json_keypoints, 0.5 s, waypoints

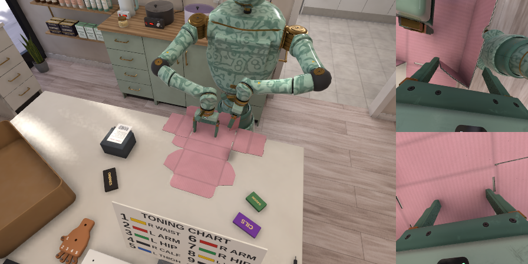R 474 -88 16, 20 0 -98, -2 -100 0, 101. L 384 31 60, 3 -20 -98, -100 3 -3, 98. Base. Camera 1247 110 938, -63 -19 -76, -28 96 -1
{"right": {"points": [450.7, -87.4, 133.9, 475.8, -27.3, 16.3, 472.9, -148.5, 16.3]}, "left": {"points": [380.7, 55.3, 177.9, 325.2, 33.0, 58.3, 442.8, 29.6, 62.4]}, "base": [0.0, 0.0, 0.000]}

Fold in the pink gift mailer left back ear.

{"right": {"points": [449.7, -88.8, 120.7, 473.0, -28.6, 2.6, 471.5, -150.5, 3.1]}, "left": {"points": [456.3, 64.7, 228.4, 390.6, 53.3, 109.3, 520.4, 46.3, 109.3]}, "base": [0.1, 0.0, 0.000]}
